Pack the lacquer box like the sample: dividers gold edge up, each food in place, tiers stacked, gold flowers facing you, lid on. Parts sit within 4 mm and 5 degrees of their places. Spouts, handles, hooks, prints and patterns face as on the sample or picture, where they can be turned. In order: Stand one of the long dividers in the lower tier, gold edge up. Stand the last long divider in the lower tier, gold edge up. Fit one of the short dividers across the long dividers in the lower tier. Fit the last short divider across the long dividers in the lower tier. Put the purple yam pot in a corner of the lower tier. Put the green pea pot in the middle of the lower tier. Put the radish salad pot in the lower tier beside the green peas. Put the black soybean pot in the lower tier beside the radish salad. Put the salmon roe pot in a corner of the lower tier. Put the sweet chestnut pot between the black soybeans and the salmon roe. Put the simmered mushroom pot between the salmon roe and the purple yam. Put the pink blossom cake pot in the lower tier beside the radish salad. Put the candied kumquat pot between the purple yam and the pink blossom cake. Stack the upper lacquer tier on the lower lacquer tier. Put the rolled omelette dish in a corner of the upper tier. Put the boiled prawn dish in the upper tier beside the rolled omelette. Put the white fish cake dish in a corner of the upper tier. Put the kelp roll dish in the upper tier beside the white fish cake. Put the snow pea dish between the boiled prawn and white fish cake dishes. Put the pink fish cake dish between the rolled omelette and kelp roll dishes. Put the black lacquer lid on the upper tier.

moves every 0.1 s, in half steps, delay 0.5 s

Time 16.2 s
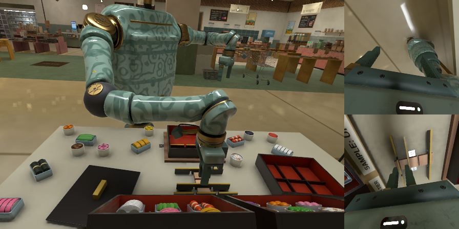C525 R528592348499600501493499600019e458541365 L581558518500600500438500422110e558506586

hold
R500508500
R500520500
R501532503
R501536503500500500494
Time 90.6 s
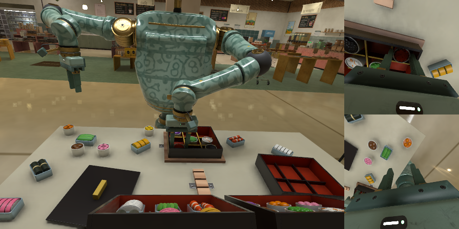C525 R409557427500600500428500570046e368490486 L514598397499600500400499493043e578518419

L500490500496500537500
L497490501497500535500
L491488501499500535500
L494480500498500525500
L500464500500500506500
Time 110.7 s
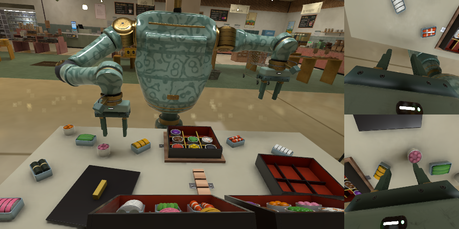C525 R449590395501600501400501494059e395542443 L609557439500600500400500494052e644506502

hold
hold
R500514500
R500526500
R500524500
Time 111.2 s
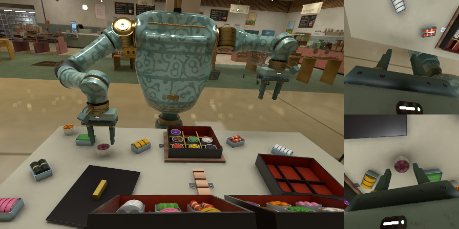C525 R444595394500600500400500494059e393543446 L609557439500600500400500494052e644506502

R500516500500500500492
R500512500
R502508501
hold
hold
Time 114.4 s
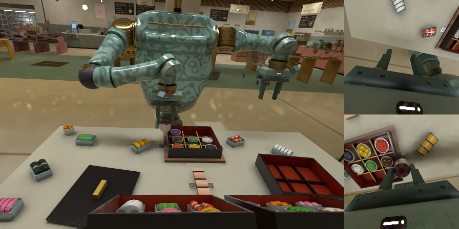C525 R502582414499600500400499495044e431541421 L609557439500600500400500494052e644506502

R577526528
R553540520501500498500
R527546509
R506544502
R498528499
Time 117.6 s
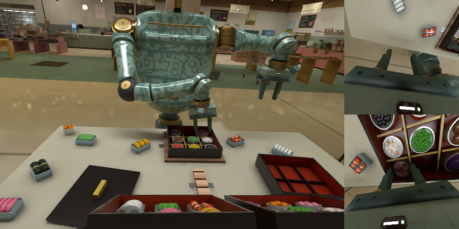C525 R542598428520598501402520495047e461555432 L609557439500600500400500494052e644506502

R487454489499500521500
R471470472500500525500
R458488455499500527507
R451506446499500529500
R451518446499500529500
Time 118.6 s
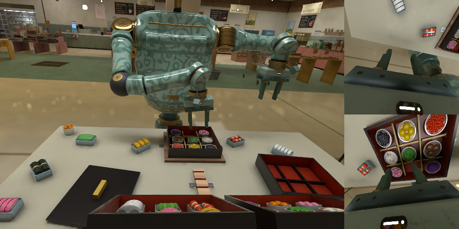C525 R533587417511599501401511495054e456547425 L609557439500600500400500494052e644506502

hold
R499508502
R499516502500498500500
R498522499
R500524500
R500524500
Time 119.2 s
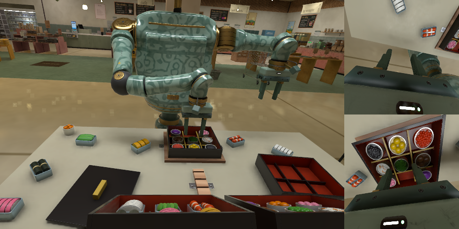C525 R529591413500600500400500495054e457545424 L609557439500600500400500494052e644506502

R499520502
R500512500
R500508500
R497504501
R494500500
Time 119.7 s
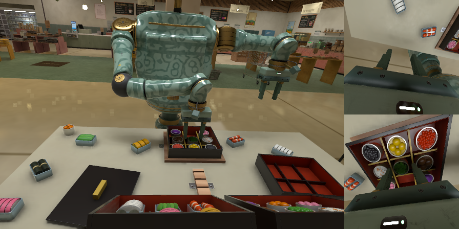C525 R528597413500600500400500494054e457548425 L609557439500600500400500494052e644506502

R494500500
R494498500
R494498500
R494498500
R496500501
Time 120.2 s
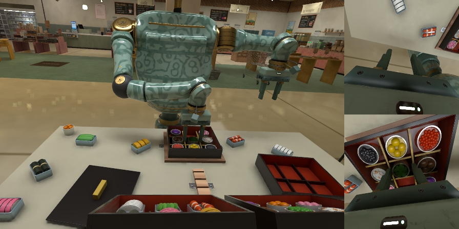C525 R528599413500600500400500494054e457550427 L609557439500600500400500494052e644506502

hold
R502500501
hold
hold
hold
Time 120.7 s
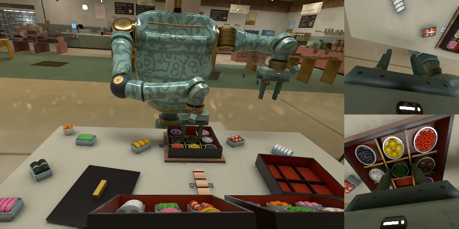C525 R527599412500600500400500494054e455550426 L609557439500600500400500494052e644506502

R500476500
R497454501
R484448503
R465456505
R434468508
R408480510499500502505e413494494
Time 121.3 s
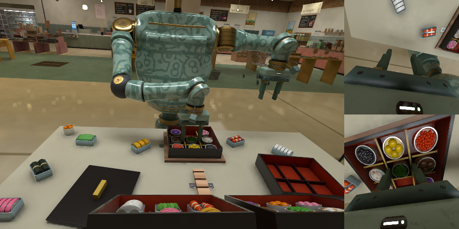C525 R527599412500600500400500494054e455550426 L609557439500600500400500494052e644506502

R395490512e401498505
R391496512e394498515
R389498512e393498524
R389500512
R388502513
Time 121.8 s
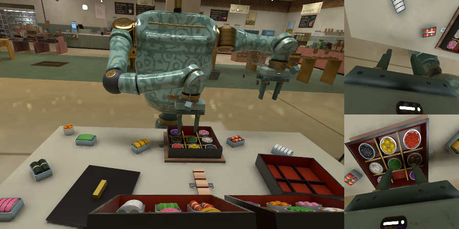C525 R519588413501600500400501494054e447544422 L609558439500600500400500494052e644506502

R390502514
R390502514
R389502512e404486567
R389502512
R389502512
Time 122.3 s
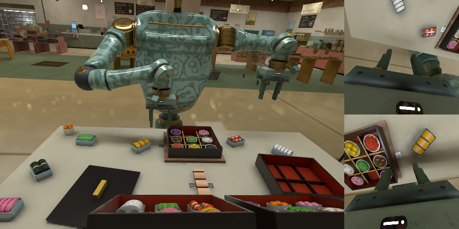C525 R491587416500600499400500494059e420543426 L609558439500600500400500494052e644506502

R391500512499500502500
R391500512
R393500511
R391500510
R391500510
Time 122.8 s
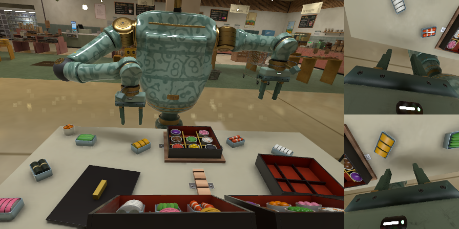C525 R459587420501600500400501494059e389537447 L609557439500600500400500494052e644506502

R393500513
R393502511
R395504512
R399512511500498500500
R409522508
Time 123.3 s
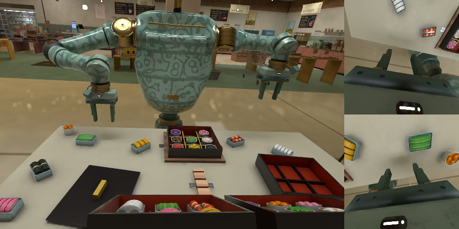C525 R433587423500600500400500494059e374524464 L609557439500600500400500494052e644506502

R435532506
R465534505499500502500
R487522502
hold
hold
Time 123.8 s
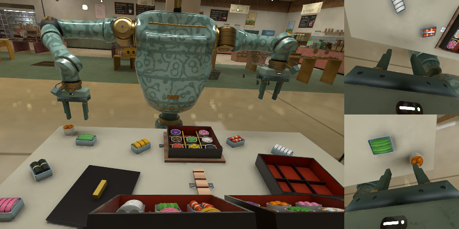C525 R405589426500600500400500494059e368502479 L609557439500600500400500494052e644506502

hold
R499512502
R499526502
R499526502
R499518502500500500492
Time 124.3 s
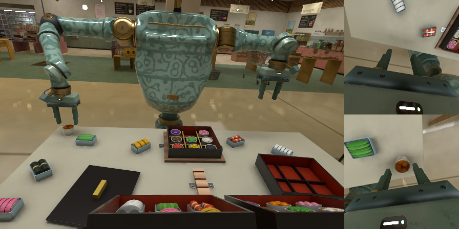C525 R395595427500600500400500494059e367500481 L609557439500600500400500494052e644506502

R500510500
R500506500
hold
hold
R500500500500500500491
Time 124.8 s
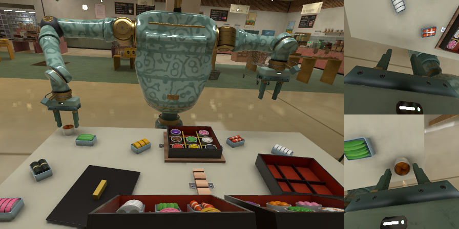C525 R395600427500600500400500494050e367503480 L609557439500600500400500494052e644506502

hold
hold
hold
hold
hold
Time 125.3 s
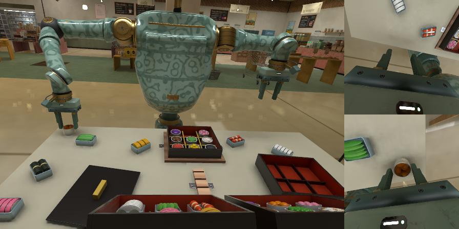C525 R395601427500600500400500494043e368504479 L609557439500600500400500494052e644506502

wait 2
R500478500
R506452500
R527430501
R554424503
R579440503
R597460500
R608480500
R611490501
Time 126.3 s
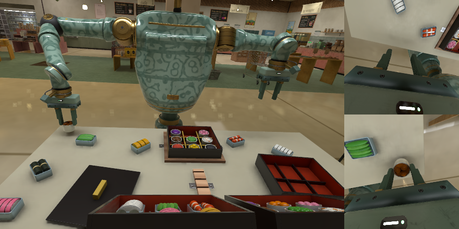C525 R398592427500600500400500494044e367499481 L608557439500600500400500494052e644506502

R611496501
R611498501500502500500e543598422
R611498501
R612498499
R614498500501500498500
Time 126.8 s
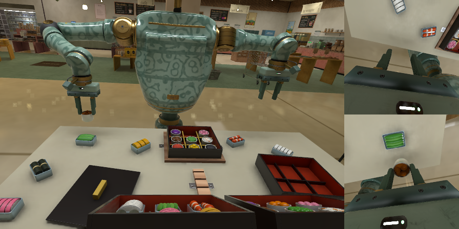C525 R420582427500600500400500494044e368507476 L609557439500600500400500494052e644506502

R613498502
R611498501501502498500
R613498502
R613496502e607518426
R611496501501500498500e609514439
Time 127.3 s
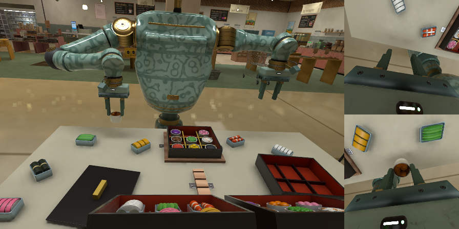C525 R453582427500600500400499494044e385535450 L609557439500600500400500494052e644506502

R613496502e611508446
R613496502e612502455
R611496501e612502468
R611498501e610502480
R611504501e610506492
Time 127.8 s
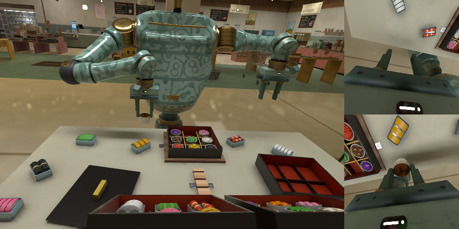C525 R480581427499600500400499495044e406540432 L609557439500600500400500494052e644506502

R607512502e604512505
R586526501e580524518
R561540501e556534527
R532546500501502498500e526540530
R509544499
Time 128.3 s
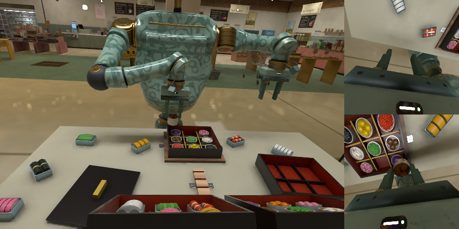C525 R510581427499600500400499494044e437541421 L609557439500600500400500494052e644506502

R500530500
hold
hold
hold
R497502501500498500500
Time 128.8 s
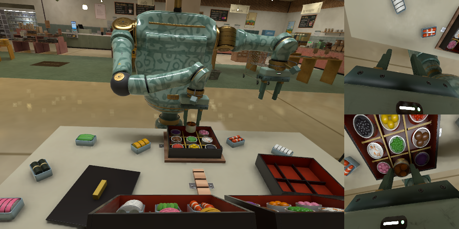C525 R527591427499600500400499495044e456549426 L609557439500600500400500494052e644506502

R497508503
R497516503
R499524502
R499526502
R499522502
R498514499
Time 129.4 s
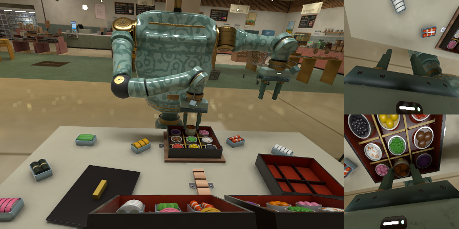C525 R527593427500600500400500495044e456550427 L609557439500600500400500494052e644506502

R500508500
hold
hold
R500500500
hold
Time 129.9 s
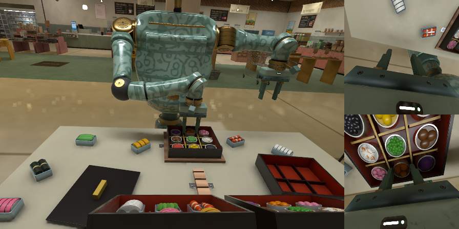C525 R527598427500600500400500494044e455553430 L609557439500600500400500494052e644506502

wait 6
R500498500500500500508
R500500500
L500498500500500500467
R499486502 L500504487500508500500
R497464501 L501510466500520500500
R488448498 L500516449500532500500
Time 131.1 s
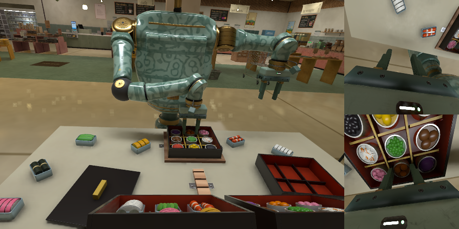C525 R527599427500600500400500494044e455554430 L609557439500600500400500494052e644506502

R470442494 L501518439500536500500
R444444492500502500500 L500518437500538500500
R418450487e422466474 L500516437498540499500
R400456484500502500500e404470483 L500518437498540499500
R396462484502504501500e398470491 L502518437498540499500
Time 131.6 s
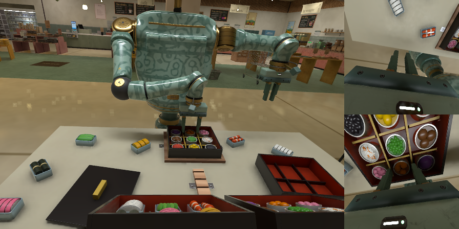C525 R527596427500600500400500494052e455552428 L609558436500600500400500501019e644505498

R393464486e396468501 L502518437500540500500
R392466488501504503500e395468512 L502518435498538499500
R392466488499504502500 L500518437498538499500
R391468491 L500518437497540501500
R392468496499502502500 L502518435497540501500
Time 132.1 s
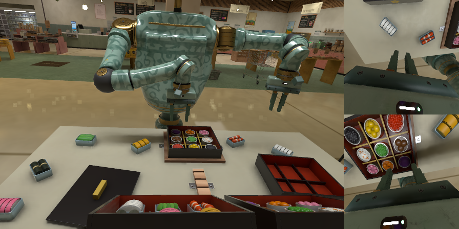C525 R511582424501600499400500496052e439542421 L609563419500600500406500535019e643501482

R391466498 L502518435498540499500e475500443
R391466500502504501500 L500518437498540499500
R391468504502504501500e407466570 L500518437498538499500
R392468506499504502500e413464579 L502520437498538499500
R392466508e419458587 L502520435498540499500
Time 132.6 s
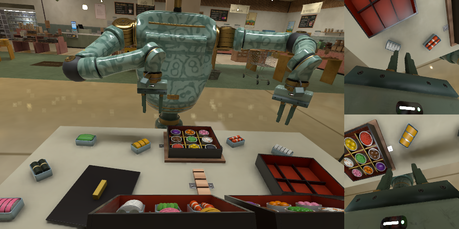C525 R483573421501600499400501499052e412534425 L609569402500600500425500566019e639500466

R393466513501502503500 L502520437498540499500
R392468515502504501500 L501522439498538499500
R391468517 L501528439498538499500
R395468518499502502500 L502534444498540499500
R399476517499504502500 L501538454498538499500
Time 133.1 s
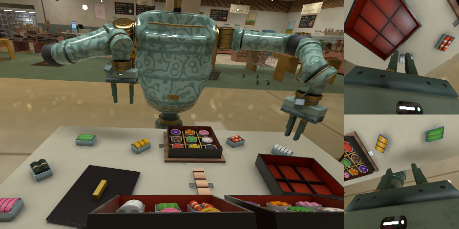C525 R454564421501600499400501502052e386524442 L610574385500600500454500589019e631502451

R404488517 L502542469498532499500
R423502515 L501532484498520499500
R451518509 L502514494500510500500
R475522504499502502500
R491512503
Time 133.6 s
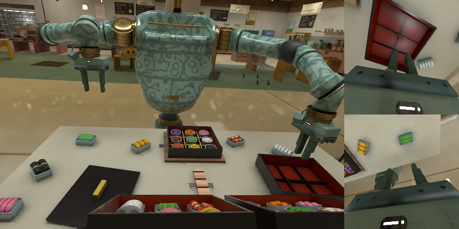C525 R426556425501600500400501505052e369507470 L610581369500600500488500599019e619509438

hold
hold
hold
hold
L501512504
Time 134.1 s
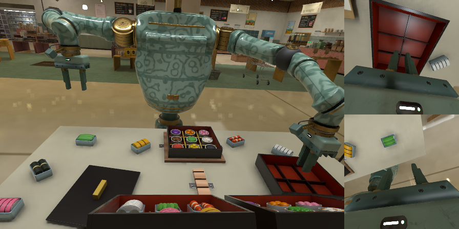C525 R409558428500600500400500507052e368493488 L610588364500600501505499600019e614514434

L500528506498498499500
L501544504
L501554503500500500500
L500554500
L500546500500500500494
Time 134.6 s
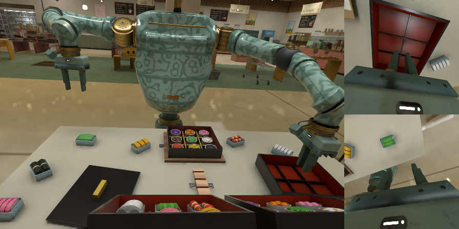C525 R409558428500600499400500507052e368493488 L610589365500600500505500600019e614514434

L500528500
L500514500
hold
hold
hold
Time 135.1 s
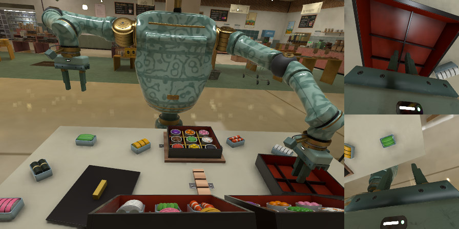C525 R409558428500600499400500507052e368493488 L610601365500600500504500600019e611520433

L499498502500500500487
Le501492498
hold
hold
hold
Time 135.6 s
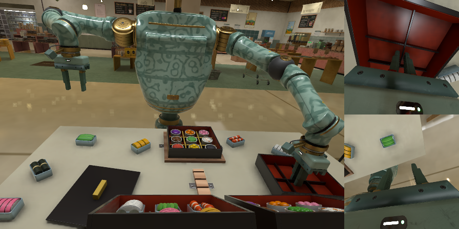C525 R409558428500600499400500507052e368493488 L610604365500600500504500600013e609523432

hold
L499474502
L494448504
L474428515500498500500
L452424530500496500500
L429438544
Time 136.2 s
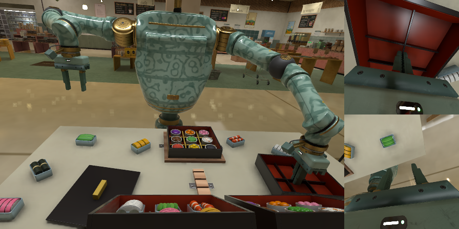C525 R409558428500600500400500507052e368493488 L610604365500600500504500600003e609522432

L411458553499498502500
L401476556502496501500e512472508
L401488558502496501500e501478498
L400492560e496484494
L400494560501498503500e490490491
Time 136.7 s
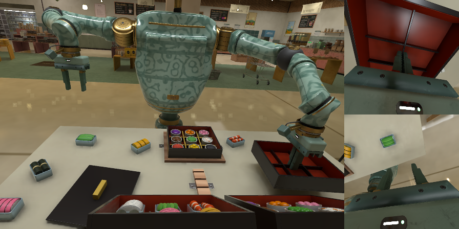C525 R409558428500600500400500507052e368493488 L603589369501600499503501600003e616514436

L398494559502496501500e479492480
L398494559e474492477
L399494557500498500500e467492472
L401494558499498502500e458490467
L400494560501496503500e451492465
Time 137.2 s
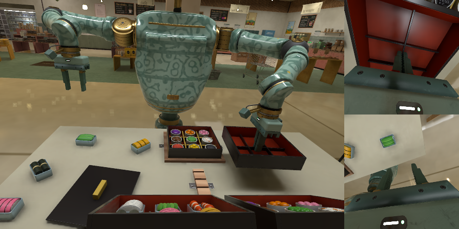C525 R409558428500600500400500507052e368493488 L578585384501600499500501600003e620507438

L400496560502496501500
L404498555
R500500500 L413506551500498500500
L434514539
L458520526
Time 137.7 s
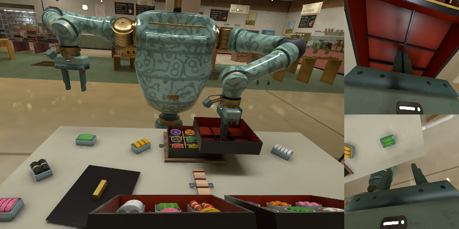C525 R409558428500600500400500507052e368493488 L551584399500600499497501600003e612505432

L481514513
hold
hold
L498500499
L497504501
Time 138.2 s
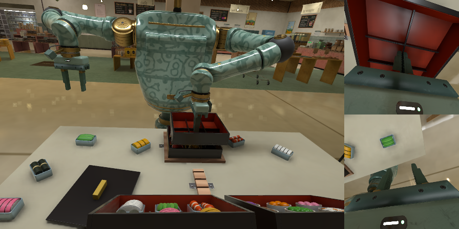C525 R409558428500600500400500507052e368493487 L529587412500600500494500600003e595506422

L497512501
L499516502
L500512500
L500504500
L500500500
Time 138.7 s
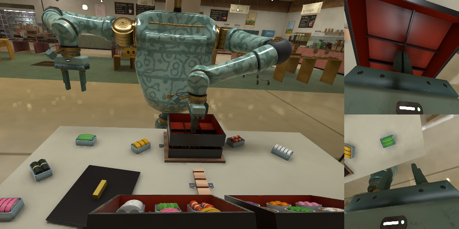C525 R409558428500600499400500507052e368493487 L528588412500600500494500600003e594507422

hold
hold
L502500501500500500512
hold
hold
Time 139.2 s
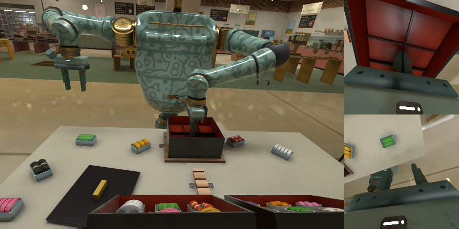C525 R409558428500600499400500507052e368493487 L527592412500600500494500600003e593510422

L499500502
L499488502
L500464500
L500440500500498500500
L496426501500492500500
L478430497501486498500
L448448491501478498500
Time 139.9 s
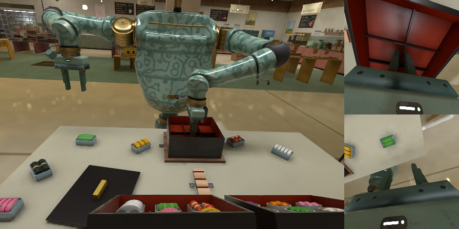C525 R409558428500600499400500507052e368493487 L528592412500600500494500600015e594510422

L420474488500470500540
L402496484500466500540
L396512482500464500540
L392520483497464501512
L394528484497464501500
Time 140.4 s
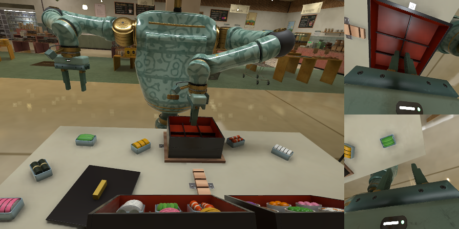C525 R409558428500600499400500507052e368493487 L526577412500600500489500599015e593499421

L396534484499464502500
L406546486499464502500
L420560486497464501500
L442562489497470501500
L468556494497478501500
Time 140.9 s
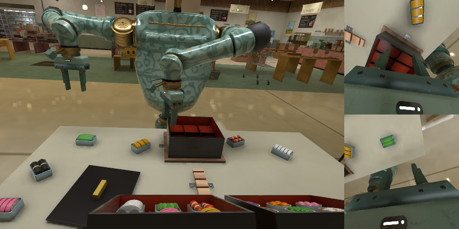C525 R409558428500600500400500507052e368493487 L500576408500600500459500591059e567497417

L488540498497486501500
hold
L502504501
hold
hold
